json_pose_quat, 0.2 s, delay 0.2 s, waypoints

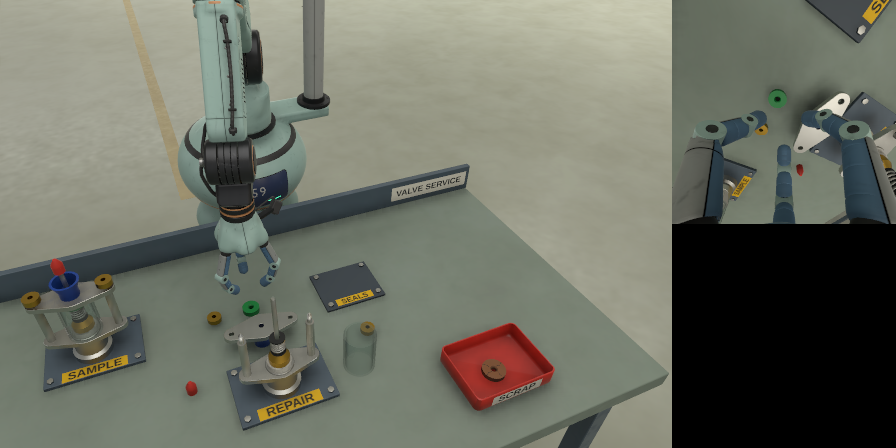R 422 -121 902, 1 0 -100, 100 -2 1, 47, tips 0 -31 147, 27 16 147, -27 16 146. Base. Camera 1126 -243 1566, -73 31 -61, 40 92 0
{"arm": {"position": [0.422, -0.121, 0.902], "rotation": [0.005, 0.713, 0.701, 0.003], "gripper": 0.047, "thumb": [0.000, -0.031, 0.147], "index": [0.027, 0.016, 0.147], "middle": [-0.027, 0.016, 0.146]}, "base": [0.000, 0.000, 0.000]}

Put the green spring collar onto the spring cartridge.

{"arm": {"position": [0.411, -0.121, 0.868], "rotation": [0.004, 0.714, 0.700, 0.005], "gripper": 0.046, "middle": [-0.027, 0.015, 0.146]}, "base": [-0.001, 0.000, 0.000]}
